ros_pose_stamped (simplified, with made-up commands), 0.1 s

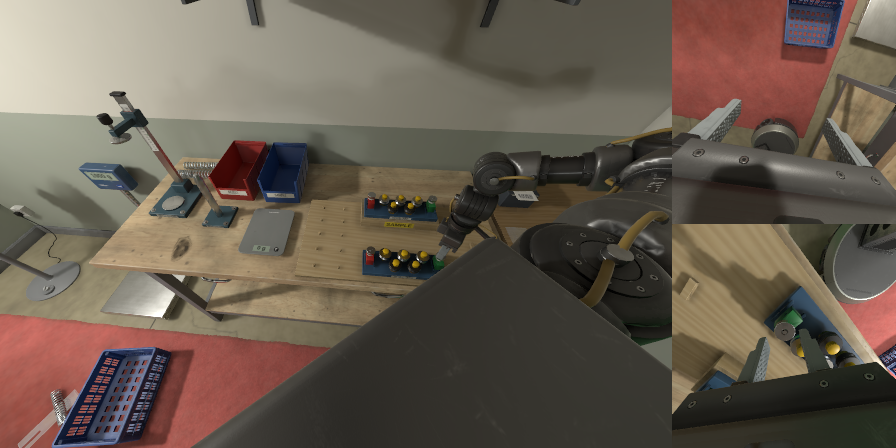R 232 -523 105, 0 0 -100, -37 93 0, 41. L 446 758 215, 2 1 -100, 79 -61 1, 110. Base. Head -32 52. Camera 89 -41 701, 54 -33 -78, -54 -84 -1
right_pose: {position: {x: 0.2322, y: -0.5227, z: 0.1051}, orientation: {x: -0.188, y: 0.982, z: 0.000, w: 0.002}}
right_gripper: {position: 0.0412}
left_pose: {position: {x: 0.4460, y: 0.7575, z: 0.2154}, orientation: {x: 0.897, y: 0.442, z: 0.009, w: 0.000}}
left_gripper: {position: 0.1100}
base: {forward: 0.0000, left: 0.0000, turn_left: 0.000}
head: {pan: -0.565, tilt: 0.901}

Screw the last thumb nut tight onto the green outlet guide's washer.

right_pose: {position: {x: 0.2566, y: -0.5303, z: 0.1427}, orientation: {x: -0.323, y: 0.946, z: -0.003, w: 0.000}}
right_gripper: {position: 0.0502}
left_pose: {position: {x: 0.4461, y: 0.7579, z: 0.2155}, orientation: {x: 0.897, y: 0.441, z: 0.009, w: 0.000}}
